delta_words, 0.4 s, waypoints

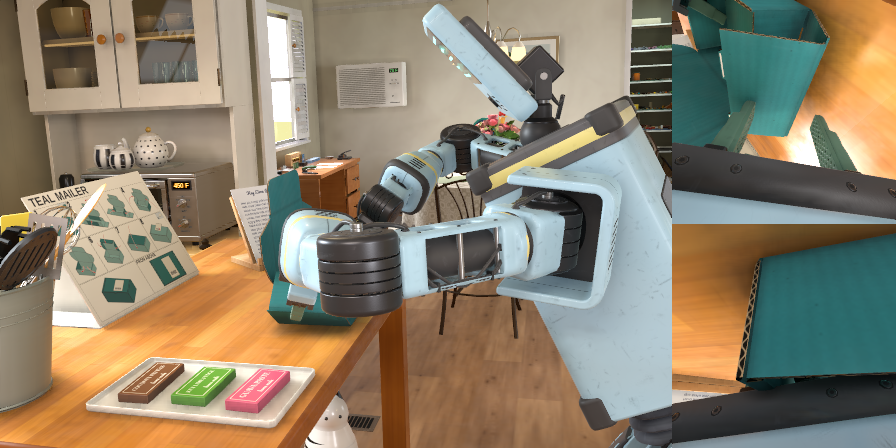R -14 432 1547, -48 85 23, -24 13 -96, 17. L -84 379 1266, -19 65 73, -19 71 -68, 63. Base. Camera 1365, -1 19 98, 100 5 0

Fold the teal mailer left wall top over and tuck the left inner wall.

R left 3 down 19 away 3 tipaway 1 tipleft 1 close 1 L right 10 down 1 away 57 tipnear 3 ccw 4 tipleft 5 close 7 B500500500
